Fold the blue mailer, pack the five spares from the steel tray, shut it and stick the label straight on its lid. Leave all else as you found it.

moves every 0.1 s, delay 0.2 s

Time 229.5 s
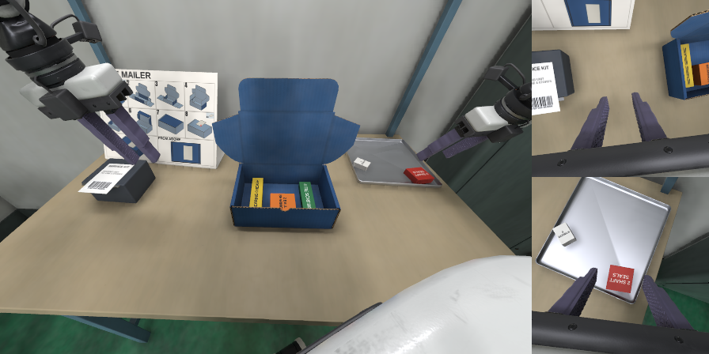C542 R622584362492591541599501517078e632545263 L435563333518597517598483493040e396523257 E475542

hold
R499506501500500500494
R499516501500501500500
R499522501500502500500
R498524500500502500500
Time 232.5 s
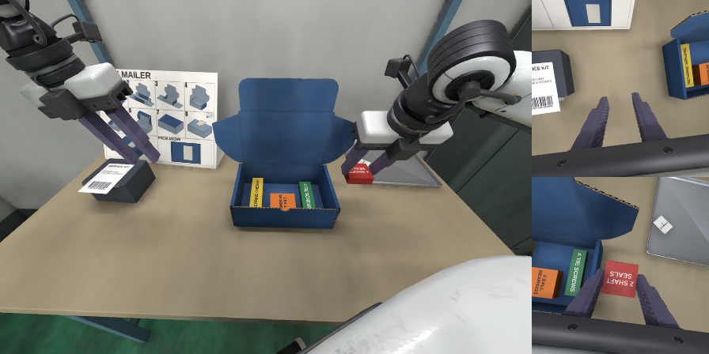C542 R548574338502591542600499496055e615533300 L435563333518597517598483493040e396523257 E475542

R439500517e445485539
R445507515
R457518512
R473533508
R488550504501500501500
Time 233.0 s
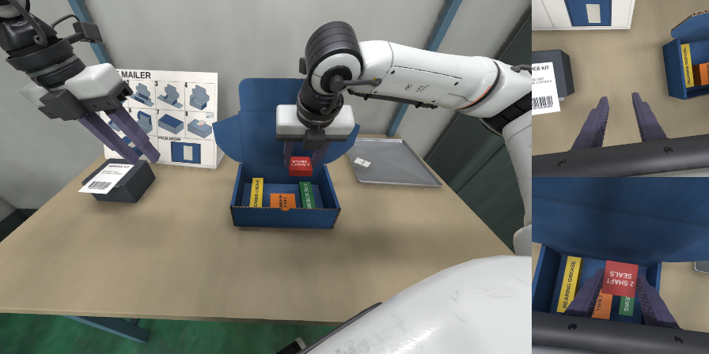C542 R519576346502591541600499496055e591527318 L435563333518597517598483493040e396523257 E475542

R498549502
R501532500
R501517500
R501514500
R501511500
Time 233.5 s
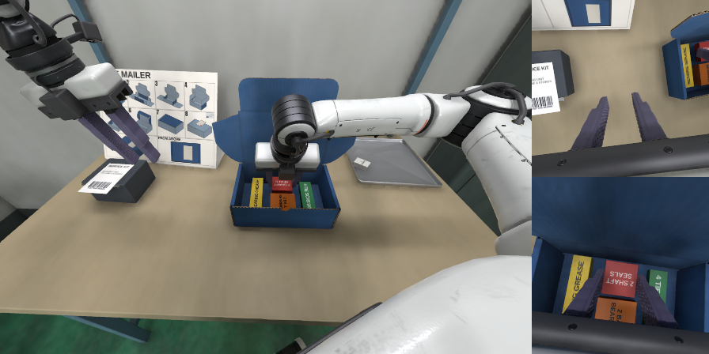C542 R511597348501591542600500496055e585536322 L435563333518597517598483493040e396523257 E475542

hold
R500503500
hold
hold
R500503500500500500515
R500503500500500500509
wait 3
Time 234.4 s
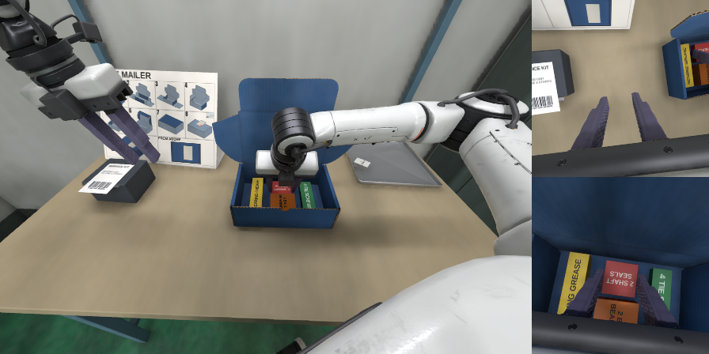C542 R511600348502591542600500496055e585537322 L435563333518597517598483493040e396523257 E475542

hold
R501484500
R500459501e502478498
R503445499500500500492e503475497
R511447497e509479494
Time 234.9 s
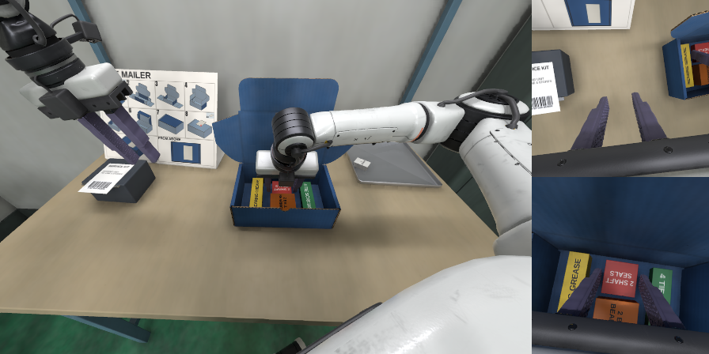C542 R511596348501591542600500496064e586533321 L435563333518597517598483493040e396524257 E475542

R526463493
R543482488
R556494485
R560498483
R561499482
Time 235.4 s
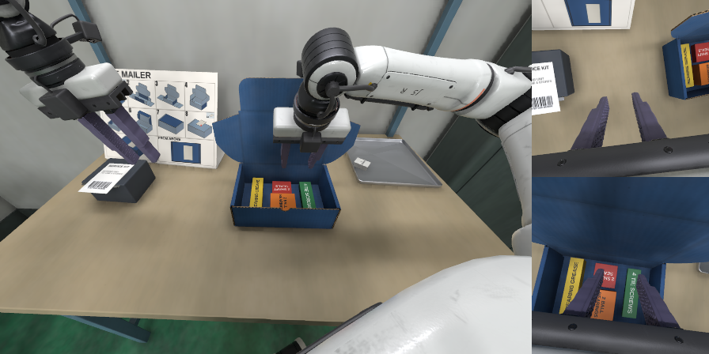C542 R526575344501590543600501496056e602529311 L435563333518597517598483493040e396523257 E475542

R561500483
R557500492499496499500
R549500508499489499500
R539499528500481499500
R531499544500473499500
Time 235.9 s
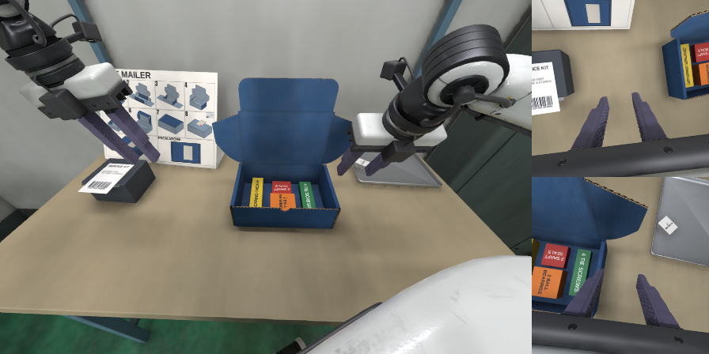C542 R555575337500591542600501499056e624537287 L435563333518597517598483493040e396523257 E475542

R527500553500469500500
R526500555500468500500
R525500554501469499500
R523501551501471499500
R519512542501476500500
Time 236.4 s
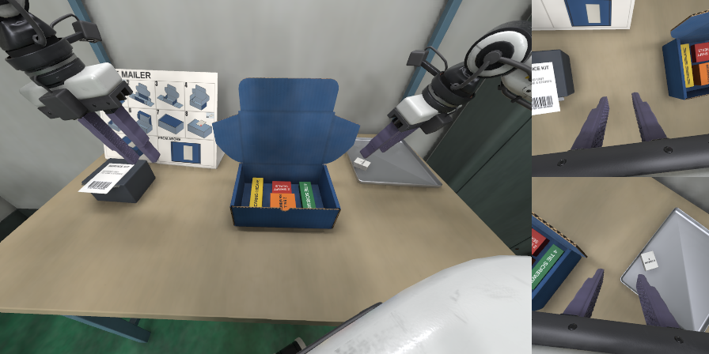C542 R573574359479591536588501547056e628540278 L435563333518597517598483493040e396523257 E475542

R511533526501485500500
R505538512502494499500
R501522504
hold
R500501499500500500500
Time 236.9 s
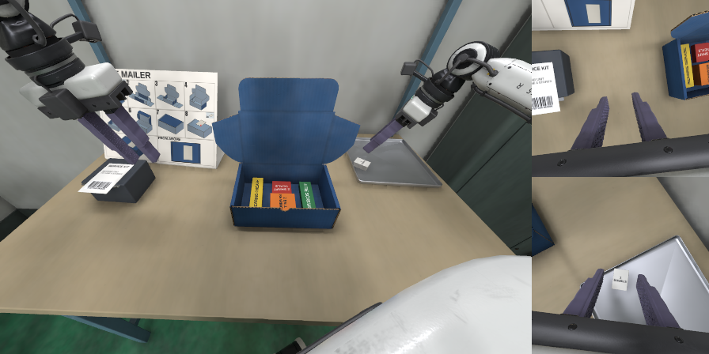C542 R582586378468591527565501576056e623538288 L435563333518597517598483493040e396523257 E475542

hold
R500500500
R499504501
R499513501
R500521500
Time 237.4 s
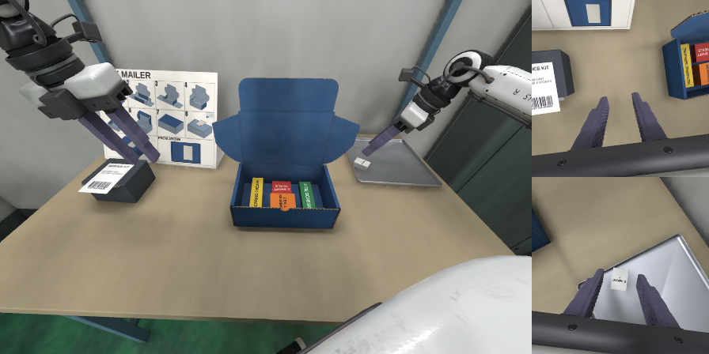C542 R582587378468591528565500576056e623538288 L435563333518597517598483493040e396523257 E475542

R500523500
R499522500500499500500
R499522500
R500518500500500500460
R501509499500500500460
